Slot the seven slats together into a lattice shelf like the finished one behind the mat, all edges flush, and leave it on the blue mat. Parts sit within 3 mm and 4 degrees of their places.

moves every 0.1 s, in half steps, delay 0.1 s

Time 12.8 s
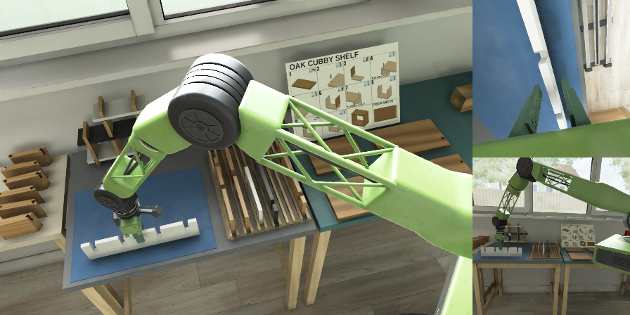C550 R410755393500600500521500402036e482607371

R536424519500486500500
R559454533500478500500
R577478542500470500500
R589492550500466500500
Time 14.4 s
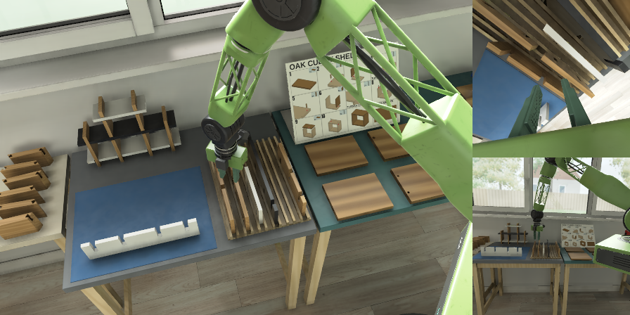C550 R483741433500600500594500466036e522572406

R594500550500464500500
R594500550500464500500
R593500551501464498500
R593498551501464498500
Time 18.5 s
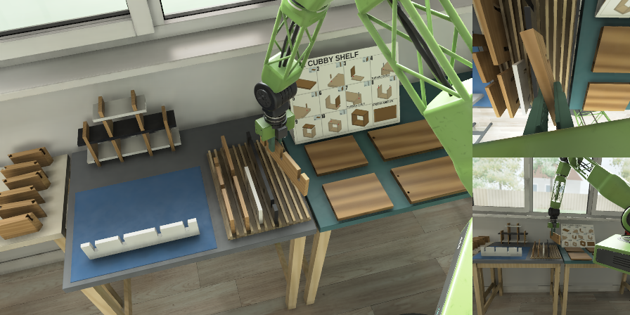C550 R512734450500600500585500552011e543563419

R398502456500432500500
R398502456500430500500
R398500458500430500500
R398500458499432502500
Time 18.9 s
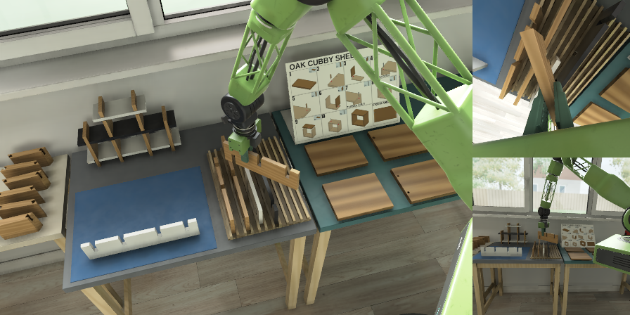C550 R487734440500600500541500591011e526568406

R398500456499432502500
R400500459500432500500
R398500458500432500500
R398500458500430500500
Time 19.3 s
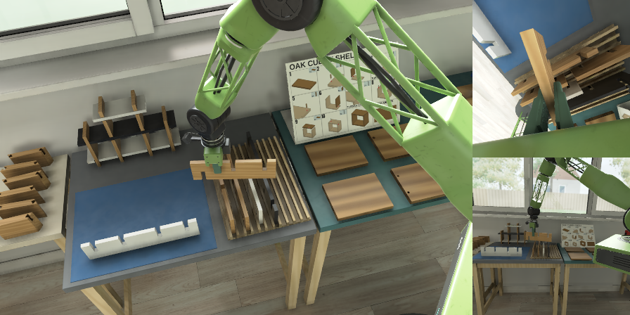C550 R467734432500600500496500600011e518572399

R398500456500430500500
R400500459500432500500
R400500459500432500500
R400502459499432502500
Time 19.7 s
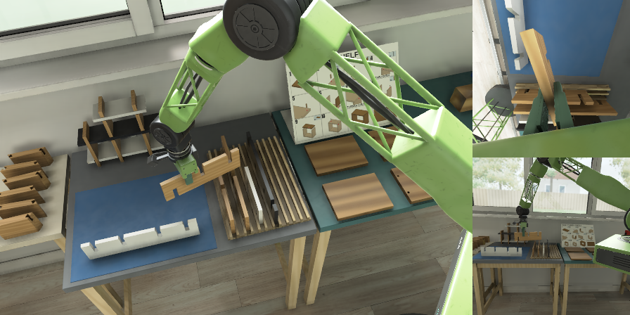C550 R442734422501600500441500580011e504581388

R398500456499432502500
R400500457500430500500
R398500458500430500500
R398502458499432502500
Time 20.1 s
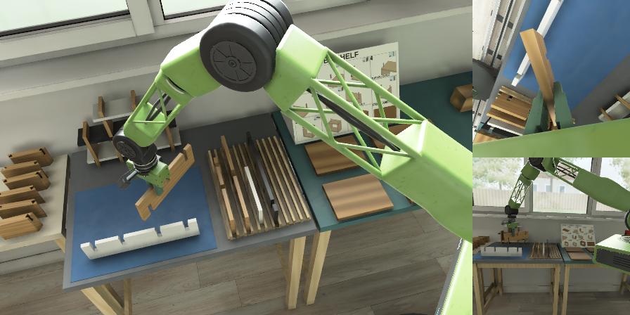C550 R420734412501600500408501539011e494591380

R400502459499434502500
R409508462501438502500
R421516470502446501500
R450526480500464500500
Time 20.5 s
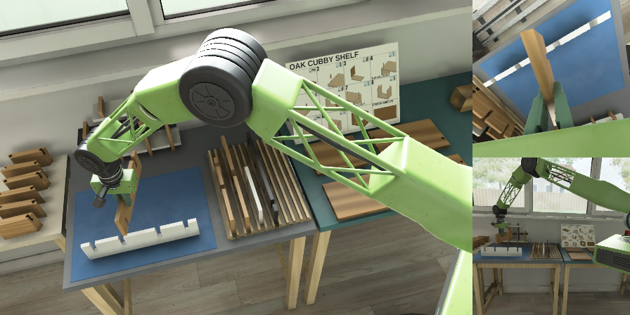C550 R399736404500600500400500491011e484604374

R476536490499484502500
R492526498
R498510499502498501500
R500502500
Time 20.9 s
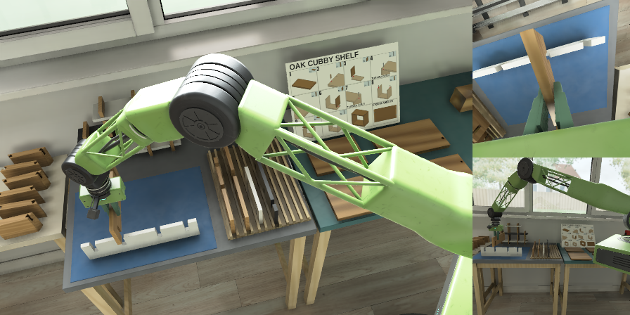C550 R393742402500600500402500479011e482609373

hold
hold
hold
R501508502
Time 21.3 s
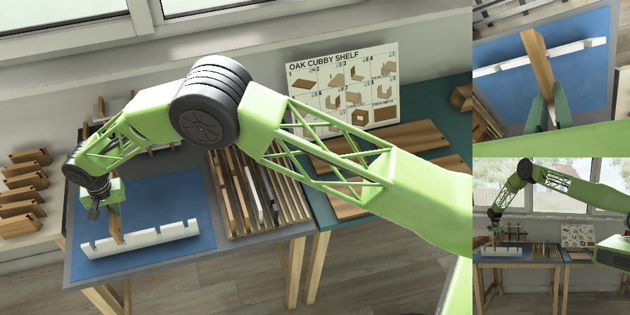C550 R393742401500600500402500478011e482609373

R501520504500502500500
R499530502
R500536500
R500550500
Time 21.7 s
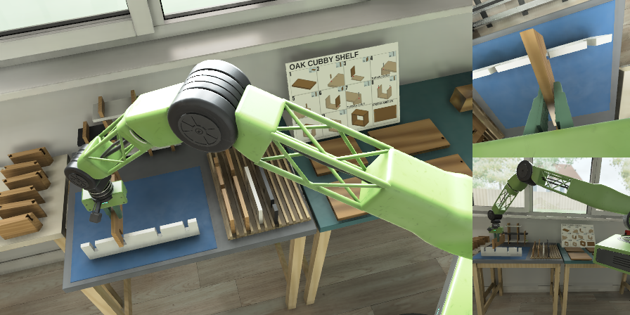C550 R393747402500600500402500479011e481612374

R500564500
R500568500
R500560500
R500540500
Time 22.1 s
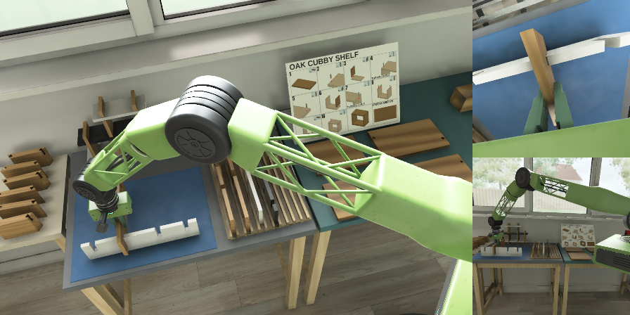C550 R393760402500600500402500479011e477621375

R500524500
R500510500
hold
hold
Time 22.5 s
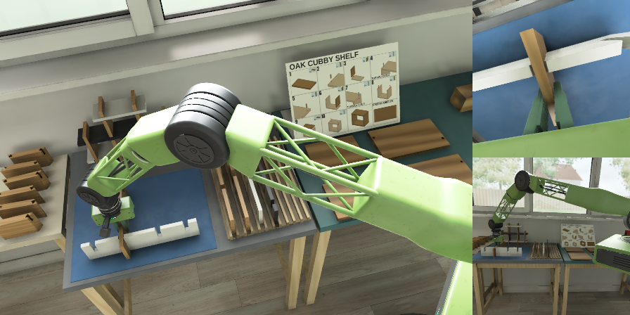C550 R393765402500600500402500479011e476625375

R500504500500500500524
hold
hold
hold
hold
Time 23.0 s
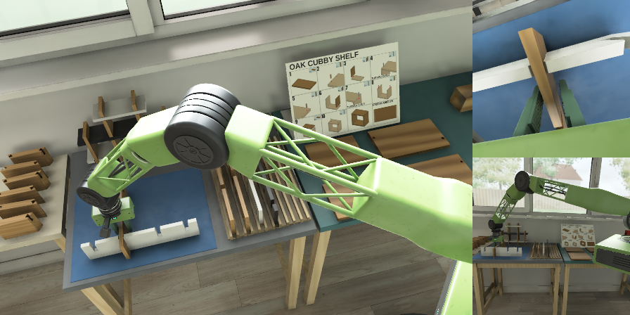C550 R393765402500600500402500479035e476626375

hold
R500492500
R500478500
R502452501
R502426501
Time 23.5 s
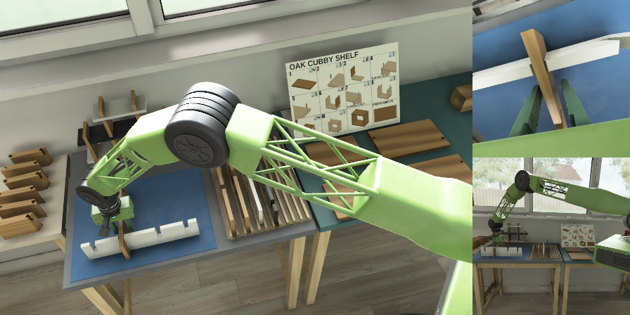C550 R393762402500600500402500479035e477622375

R511412504
R531418507
R557436513
R580460518
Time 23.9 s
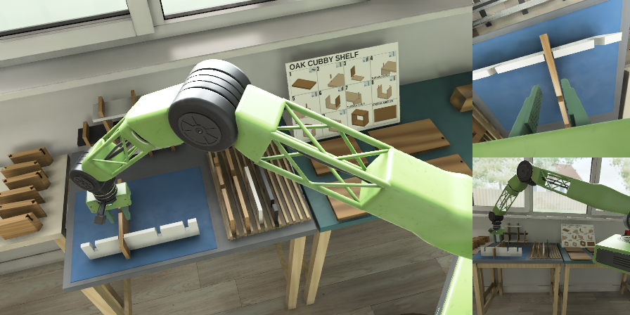C550 R398745403500600500402500479035e484605375

R594482520
R600494522
R600498522500498500500
R600500522
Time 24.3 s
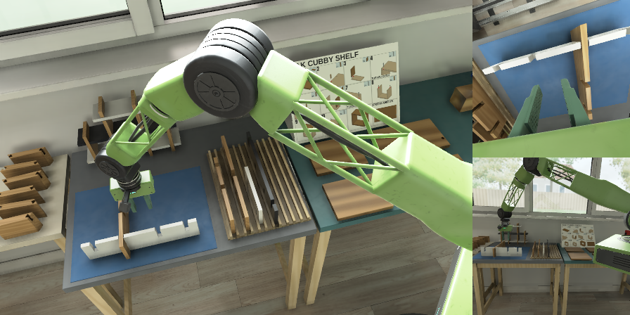C550 R416741407500600500402500479035e491594378

R600500522
R600500522
R600500522
R600500522
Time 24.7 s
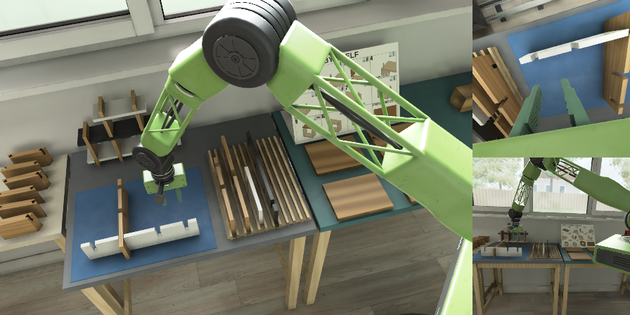C550 R441741412499600500402499478035e502581386

R600500522499498498500
R600500522
R594504520
R584512519
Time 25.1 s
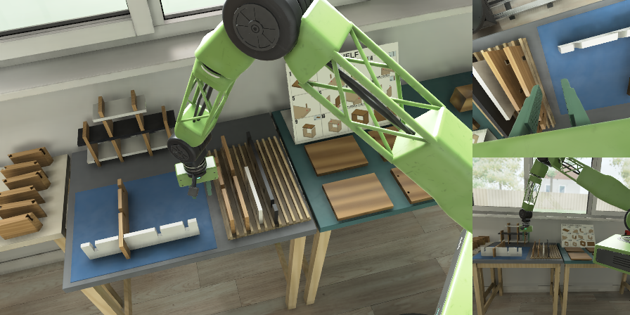C550 R463741417500600500403500478035e511575393

R562520515
R536528507
R514528502
R506518502
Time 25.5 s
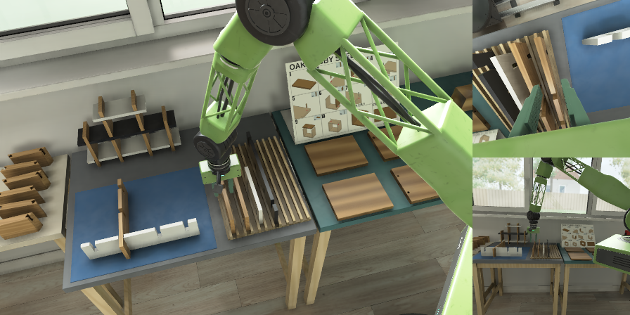C550 R474746419500600500403500477035e512576397

hold
hold
hold
R500514500
